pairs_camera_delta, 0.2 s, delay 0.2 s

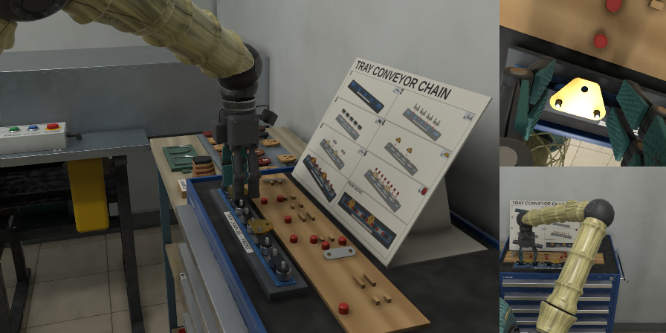R -18 35 1005, 1 94 35, 31 33 -89, 62. Camera 1400, -1 -94 -35

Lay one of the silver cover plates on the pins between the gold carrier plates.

position x=+0 y=-3 z=-1
